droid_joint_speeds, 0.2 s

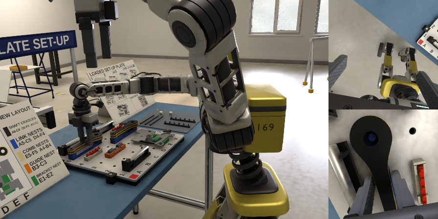R joints 82 32 -78 72 -99 95 -28, 547 -199 923, 0 0 -100, -92 40 0, 28. L joints -14 147 52 80 -34 114 -143, 334 226 1313, 0 0 -100, 0 -100 0, 110. Torso joints 389. Base. Camera 150 864 1403, 7 -95 -31, -100 -6 -4

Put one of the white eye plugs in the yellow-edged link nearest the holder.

[0.06, 0.00, 0.02, 0.00, 0.03, 0.07, 0.01, 0.68, 0.00, 0.00, 0.00, 0.00, 0.00, 0.00, 0.00, 0.00, 0.000, 0.000, 0.000, 0.00]
